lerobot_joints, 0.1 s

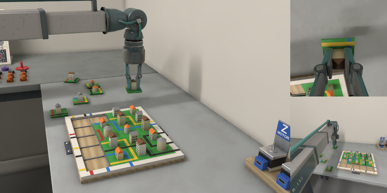R joints -3 91 156 156 0 -91 -79, 822 38 68, 0 0 -100, 99 -14 0, 17. Torso joints 594. Base. Camera 522 -851 404, 34 86 -38, 93 -35 2
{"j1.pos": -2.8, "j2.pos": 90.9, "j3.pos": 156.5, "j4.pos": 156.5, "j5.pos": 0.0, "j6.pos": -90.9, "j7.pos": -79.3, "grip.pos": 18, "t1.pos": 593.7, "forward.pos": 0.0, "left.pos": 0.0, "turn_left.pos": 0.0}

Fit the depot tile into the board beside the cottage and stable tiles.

{"j1.pos": -2.1, "j2.pos": 93.2, "j3.pos": 151.3, "j4.pos": 151.3, "j5.pos": 0.0, "j6.pos": -93.2, "j7.pos": -66.5, "grip.pos": 0, "t1.pos": 593.6, "forward.pos": -0.2, "left.pos": 0.0, "turn_left.pos": 0.0}
